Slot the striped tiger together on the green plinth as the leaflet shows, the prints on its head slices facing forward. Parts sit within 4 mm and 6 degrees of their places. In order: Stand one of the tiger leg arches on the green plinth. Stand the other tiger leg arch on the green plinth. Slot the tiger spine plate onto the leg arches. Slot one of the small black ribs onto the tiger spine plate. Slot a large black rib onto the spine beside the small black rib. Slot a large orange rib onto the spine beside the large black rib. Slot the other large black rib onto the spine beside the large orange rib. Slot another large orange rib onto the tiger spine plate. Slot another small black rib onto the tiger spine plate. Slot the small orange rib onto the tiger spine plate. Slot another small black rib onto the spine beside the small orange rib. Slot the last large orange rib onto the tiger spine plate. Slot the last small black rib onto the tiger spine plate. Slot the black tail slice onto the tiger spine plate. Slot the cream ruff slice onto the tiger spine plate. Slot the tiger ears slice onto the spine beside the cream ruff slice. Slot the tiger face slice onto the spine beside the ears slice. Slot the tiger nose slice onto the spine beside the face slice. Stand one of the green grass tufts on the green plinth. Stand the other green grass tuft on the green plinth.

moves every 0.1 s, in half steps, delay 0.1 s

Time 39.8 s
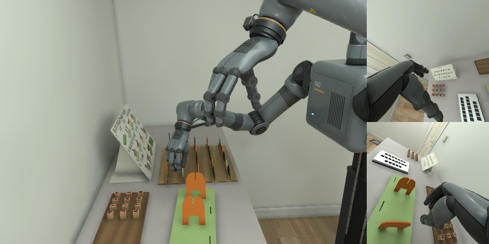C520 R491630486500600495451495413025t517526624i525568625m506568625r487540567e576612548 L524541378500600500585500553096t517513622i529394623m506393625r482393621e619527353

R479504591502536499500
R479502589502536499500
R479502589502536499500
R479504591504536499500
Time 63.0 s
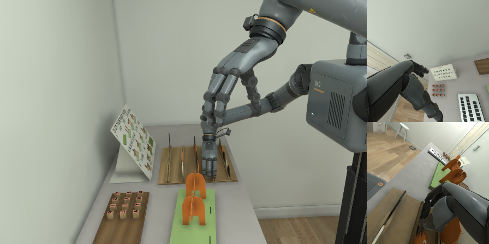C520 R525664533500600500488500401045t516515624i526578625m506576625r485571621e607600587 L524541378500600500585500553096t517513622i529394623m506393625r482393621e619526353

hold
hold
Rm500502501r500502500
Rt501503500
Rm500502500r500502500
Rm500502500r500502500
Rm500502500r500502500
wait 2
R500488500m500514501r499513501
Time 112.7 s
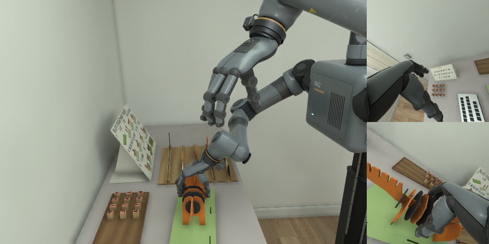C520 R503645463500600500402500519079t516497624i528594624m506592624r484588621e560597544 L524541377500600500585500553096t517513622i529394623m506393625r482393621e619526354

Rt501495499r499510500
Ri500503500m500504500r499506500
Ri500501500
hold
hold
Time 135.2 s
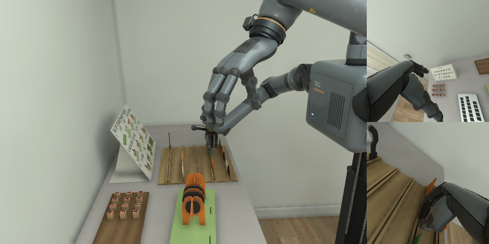C520 R526661590500600501512499599046t517515624i526578625m506577625r485572621e604583595 L524541378500600500585500553096t517513622i529394623m506393625r482393621e619526354

R498400494500492500500
R494400487499480498500
R484410478499470498500
R477422470500464500500
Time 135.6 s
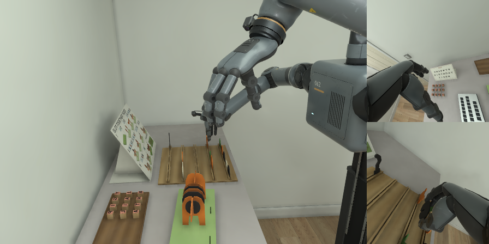C520 R525641589500600500505500600046t516515624i526578625m506577625r485572621e605571599 L524541378500600500585500553096t517513622i529394623m506393625r482393621e619526354

R470436459500462500500
R462448449500462500500
R454460443500462500500
R452472438500464500500t501503500
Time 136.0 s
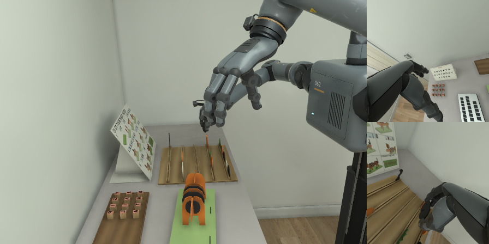C520 R519626581500600501478499598046t516515624i526578625m506577625r485572621e604564600 L524541378500600500585500553096t517513622i529394623m506393625r482393621e619526354

R452482436500464500500
R449488435500462500500
R451494434500462500500
R453498433500462500500e462522481
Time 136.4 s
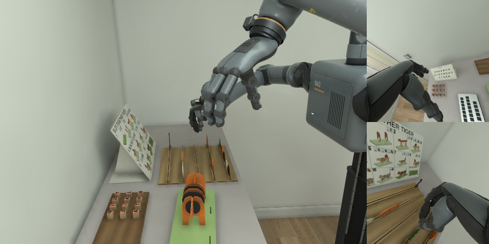C520 R508621567500600501451499587045t517515624i526578625m506577625r485572621e596569597 L524541378500600500585500553096t517513622i529394623m506393625r482393621e619526354

R456500430500462500500e462520479
R460500429499464503500e466518480
R465500425499464503500e468518479
R469500424498462501500e467516477
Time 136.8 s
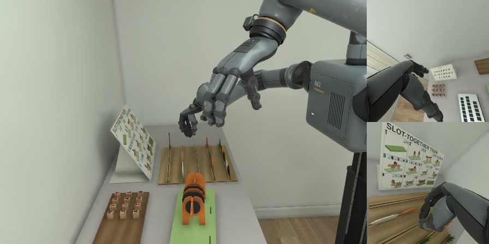C520 R499621551500600501429499570045t517515624i526578625m506577625r485572621e588574592 L524541378500600500585500553096t517513622i529394623m506393625r482393621e619526354

R476500420500462500500
R480500420500464500500
R488500418498462501500
R494500418498462501500
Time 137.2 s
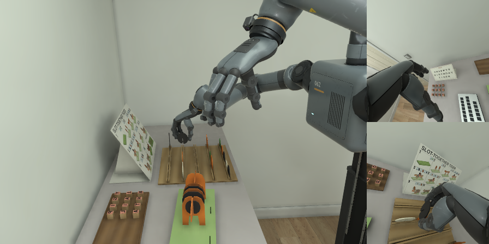C520 R493621534500600502412499547045t517515624i526578625m506577625r485572621e580578586 L524541378500600500585500553096t517513622i529394623m506393625r482393621e619526354

R500500411501468502500
R506500403501474502500e465514465
R516500396498484501500e460518456
R522500394e459526446
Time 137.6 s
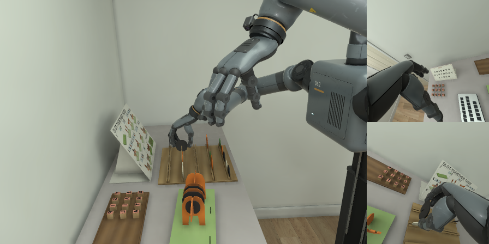C520 R493621515499600502403499524045t517515624i526578625m506577625r485572621e574581580 L524541378500600500585500553096t517513622i529394623m506393625r482393621e619526354

R527502395e456524437
R529506396
R530512398
R528518400
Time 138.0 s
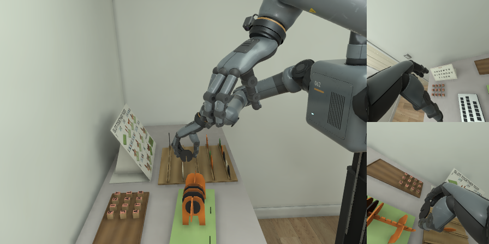C520 R498622491499600501402499522045t517515624i526578625m506577625r485572621e565587567 L524541377500600500585500553096t517513622i529394623m506393625r482393621e619526354

R525532414
R517542436
R510538465
R505528490e500504494
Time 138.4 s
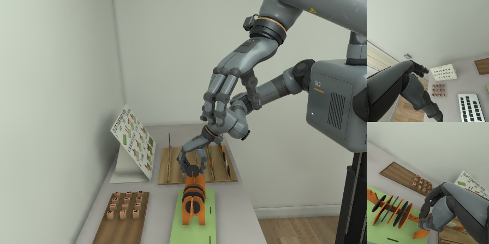C520 R503628473499600501402499522045t517515624i526578625m506577625r485572621e560592552 L524541377500600500585500553096t517513622i529394623m506393625r482393621e619526354

R501516502
hold
hold
hold
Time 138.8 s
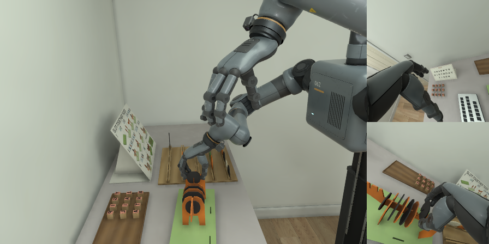C520 R504632471499600501402499522045t517515624i526578625m506577625r485572621e560593551 L524541378500600500585500553096t517513622i529394623m506393625r482393621e619526354

hold
hold
R501500502
hold
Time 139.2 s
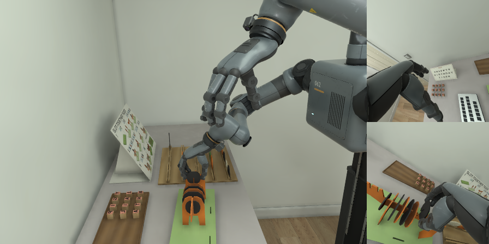C520 R504632471499600501402499522045t517515624i526578625m506577625r485572621e560593552 L524541377500600500585500553096t517513622i529394623m506393625r482393621e619526354

hold
R501504502
R503510501
R503516501
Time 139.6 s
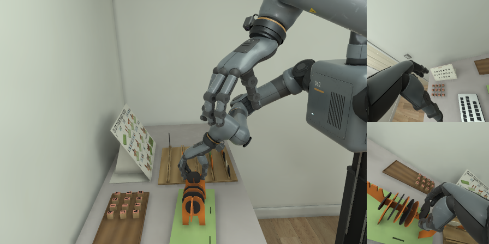C520 R504633472499600501402499522045t517515624i526578625m506577625r485572621e561593552 L524541377500600500585500553096t517513622i529394623m506393625r482393621e619526354

R501520502
R501520502
R500520500
R500522500
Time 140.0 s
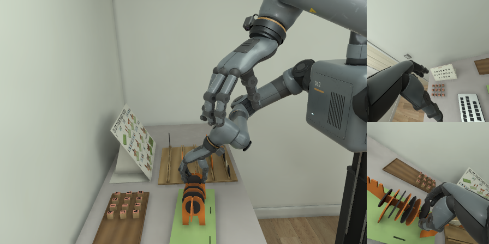C520 R504637472499600501402499522045t517515624i526578625m506577625r485572621e562595552 L524541378500600500585500553096t517513622i529394623m506393625r482393621e619526354

R500522500
R500520500
R500520500
R502522499
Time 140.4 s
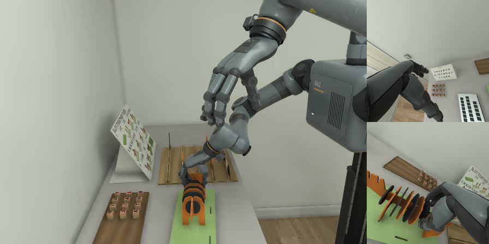C520 R504641472499600501402499522045t517515624i526578625m506577625r485572621e562596552 L524541377500600500585500553096t517513622i529394623m506393625r482393621e619526354

R502520499
R500512500
R500506500
hold
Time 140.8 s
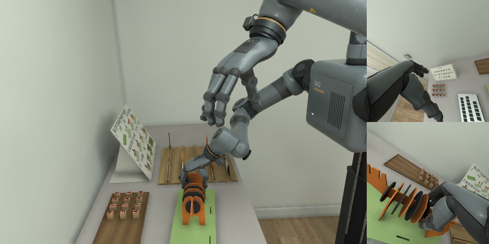C520 R504645472499600501402499522045t517515624i526578625m506577625r485572621e563598551 L524541377500600500585500553096t517513622i529394623m506393625r482393621e619526354

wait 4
Rt500501500i500499500
Rt500501500i500500501
Rt500499500i500501500m500501500r500501500
Rt500498500i500501500m500502500r500502500
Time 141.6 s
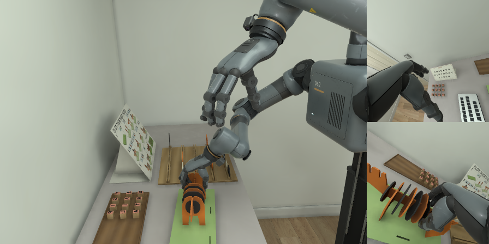C520 R504645472499600501402499522046t517515624i526579626m506577625r485572621e563598551 L524541377500600500585500553096t517513622i529394623m506393625r482393621e619526354

Rt500497500i500502499m500503500r500503500
Rt500497500i500503500m500504500r500504500
Rt500492500i501508500m500509500r499512500
Ri501506500r499512500
Rt500496500m500505500
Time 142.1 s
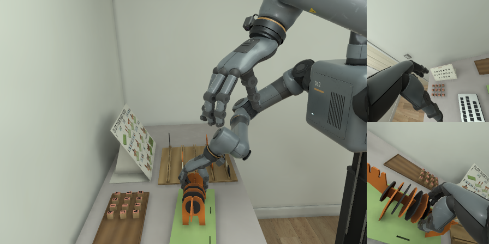C520 R504645472499600501402499522056t517511624i527583625m506582625r485578621e563598551 L524541377500600500585500553096t517513622i529394623m506393625r482393621e619526354

hold
hold
hold
R500494500
R500482500
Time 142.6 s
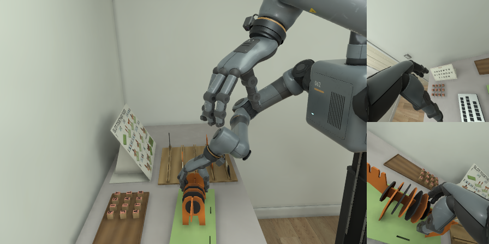C520 R504645472499600501402499522064t517507624i527587625m506587625r484587621e563598551 L524541377500600500585500553096t517513622i529394623m506393625r482393621e619526354

R500464500e490484503
R500444500
R498440507
R498454520
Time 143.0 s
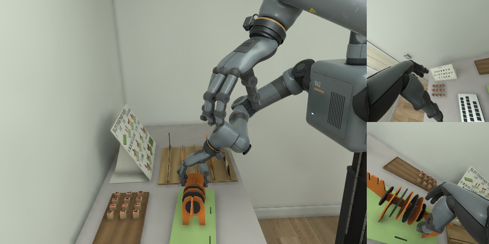C520 R504638472499600501402498522064t517507624i527587625m506587625r484587621e562595552 L524541378500600500585500553096t517513622i529394623m506393625r482393621e619526354

R496470546500506500500
R491484576499516498500
R489494596499524498500e522488554
R487498603500530500500
